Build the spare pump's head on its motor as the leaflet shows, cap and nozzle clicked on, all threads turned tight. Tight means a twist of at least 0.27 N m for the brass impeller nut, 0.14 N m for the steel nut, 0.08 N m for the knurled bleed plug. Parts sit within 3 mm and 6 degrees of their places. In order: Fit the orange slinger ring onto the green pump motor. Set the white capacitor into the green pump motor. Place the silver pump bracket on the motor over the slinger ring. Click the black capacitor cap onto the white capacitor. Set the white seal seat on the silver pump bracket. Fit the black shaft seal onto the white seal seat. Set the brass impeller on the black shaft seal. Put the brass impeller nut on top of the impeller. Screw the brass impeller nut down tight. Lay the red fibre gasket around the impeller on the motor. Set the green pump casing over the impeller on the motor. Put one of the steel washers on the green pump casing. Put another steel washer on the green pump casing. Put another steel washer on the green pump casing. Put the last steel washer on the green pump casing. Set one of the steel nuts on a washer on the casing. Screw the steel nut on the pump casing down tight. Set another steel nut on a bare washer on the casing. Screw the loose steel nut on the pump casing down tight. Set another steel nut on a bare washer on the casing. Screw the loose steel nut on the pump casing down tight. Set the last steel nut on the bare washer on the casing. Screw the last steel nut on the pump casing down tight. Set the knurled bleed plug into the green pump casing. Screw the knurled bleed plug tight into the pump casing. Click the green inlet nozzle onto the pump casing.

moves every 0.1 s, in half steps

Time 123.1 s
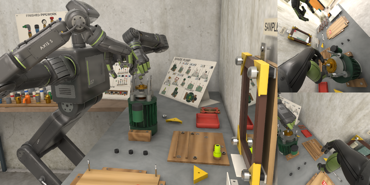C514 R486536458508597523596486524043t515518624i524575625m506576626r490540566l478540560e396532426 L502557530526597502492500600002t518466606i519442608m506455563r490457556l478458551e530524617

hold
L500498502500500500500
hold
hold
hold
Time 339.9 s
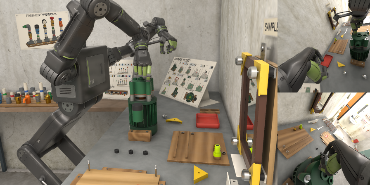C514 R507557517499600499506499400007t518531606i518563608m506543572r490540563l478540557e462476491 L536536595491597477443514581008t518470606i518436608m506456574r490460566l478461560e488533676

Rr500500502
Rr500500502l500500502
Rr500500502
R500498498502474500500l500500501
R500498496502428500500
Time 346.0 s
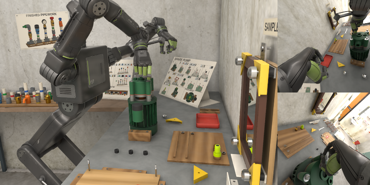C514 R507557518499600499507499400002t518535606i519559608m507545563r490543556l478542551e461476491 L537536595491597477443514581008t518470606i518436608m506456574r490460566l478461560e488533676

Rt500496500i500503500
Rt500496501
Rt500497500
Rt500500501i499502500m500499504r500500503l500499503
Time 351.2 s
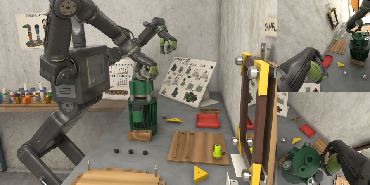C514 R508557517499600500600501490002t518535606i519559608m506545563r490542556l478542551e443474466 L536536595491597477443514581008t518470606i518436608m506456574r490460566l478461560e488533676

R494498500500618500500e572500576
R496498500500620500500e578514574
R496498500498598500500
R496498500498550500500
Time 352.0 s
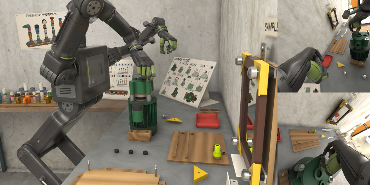C514 R507557517499600499547500412002t518535606i519558609m506545563r490543556l478542551e457475483 L536536595491597477443514581008t518470606i518436608m506456574r490460566l478461560e488533676

R496498500500590500500t501505498i501494496
R496500502498568500500t500502499i500498499
R498500500500524500500t500499500i500501500
Rt500496500i500503500
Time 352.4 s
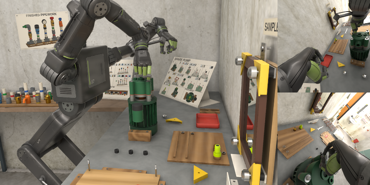C514 R507557518499600499505499400002t518535606i519559609m506545563r490543556l478542551e462476491 L537537595491597477443514581008t518470606i518436608m506456574r490460566l478461560e488533676

Rt500495502i500504500
R498498498t500496501
R498498498500500500500t500499500i499503500m500499503r500499502l500499502
R500498498500492500500t500501499i499501499m500498507r500499504l501498503
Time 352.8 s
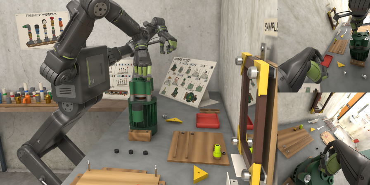C514 R507557518499600499506499400009t518530607i519563609m506545563r490542556l478542551e462476491 L536536595491597477443514581008t518470606i518436608m506456574r490460566l478461560e488533676

R500498498500452500500m500498507r500497505l501498506
R500498496500408500500m500499507r500499506l500499503e469492442
R498498494500384500500m500500505
R498500496500380500500r500500504l500499503e460514396
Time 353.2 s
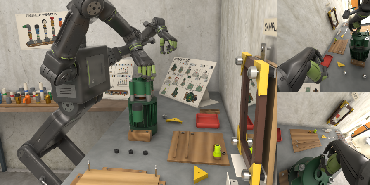C514 R508557517499600499558500419007t518531606i518563608m506543572r490540563l478540556e456476479 L536536595491597477443514581008t518470606i518436608m506456574r490460566l478461560e488533676

R500500498502378500500r500500503
R502498500502380498500m500500501e461550380
R500498500500390498500l500500502
R500498500500398500500
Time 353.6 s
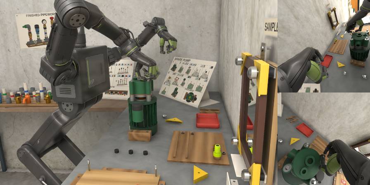C514 R508557517499600499600501492007t518531606i518563608m506543574r490540566l479539559e448485455 L536536595491597477443514581008t518470606i518436608m506456574r490460566l478461560e488533676

R500500498502410500500e480566427
R502498498502426498500
R500498498500438498500
R500498500500440500500
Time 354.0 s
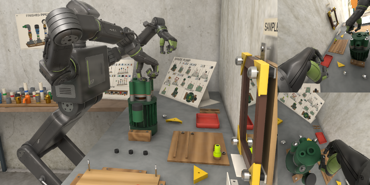C514 R508558517499600499588501548007t518531606i518563608m506543574r490540566l478539560e445497443 L536536595491597477443514581008t518470606i518436608m506456574r490460566l478461560e488533676

R500498498500440500500
R500498498500440500500
R500500498500440500500
R498500498500438500500e528542496
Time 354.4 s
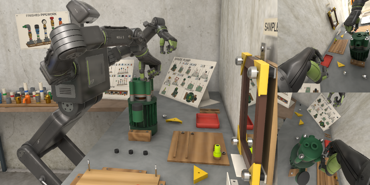C514 R508558518499600499559502581007t518531606i518563608m506543574r490540566l478539560e449508439 L536536595491597477443514581008t518470606i518436608m506456574r490460566l478461560e488533676

R498500500500428500500
R498498500500410500500
R498500502500394500500e572546536
R498500502500384498500
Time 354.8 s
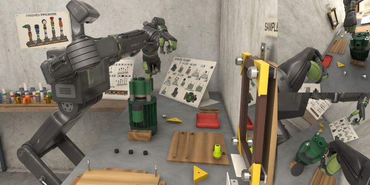C514 R508558518498600499498501600007t518531606i518563608m506543574r490540566l478539560e461518442 L536536595491597477443514581008t518470606i518436608m506456574r490460566l478461560e488533676

R498498502500380498500e582524570
R496498500500380500500
R494498500500380500500t499505500i500495500e571506586
R494500500498380498500e557488587
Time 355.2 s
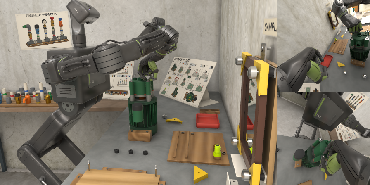C514 R508557519499600500421499562006t518532606i518563608m506543574r490540566l478539560e477523458 L537536595491597477443514581008t518470606i518436608m506456574r490460566l478461560e488533676

R496500500498396498500t500504500i500495500e538472576
R496500498498444500500t500497500i500495500
R498498498498502498500t500498499i500499499
R500500496498562498500t500502498i501497498m500500499r500500499l501500498e476492461
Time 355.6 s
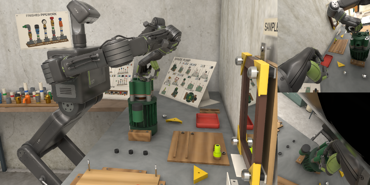C514 R508557519499600500403499524003t518532606i518558608m506543574r490540566l478539560e481520466 L536536595491597477443514581008t518470606i518436608m506456574r490460566l478461560e488533676

R500500494498602498500t500506497i501494496m500500497r500500497
R500498494498618500500t501507497l501501497e439490419
R500498496500622500500t501507497i501492496m500500497r500500497
R500498496500624500500m500500497r500500497l501500497e418476422
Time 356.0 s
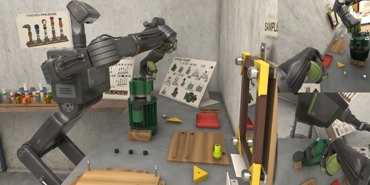C514 R508558519499600499449501586002t517534605i518558608m506543571r490540563l479540557e470518451 L537537595491597477443514581008t518470606i518436608m506456574r490460566l478461560e488533676

R500498494500622498500m500500497l500500498
R498498494500616498500m500500497r500500497l500500498e415454453
R498500496502608498500t501506498m500500497r500500497l500500498
R496498496502588500500e437442487
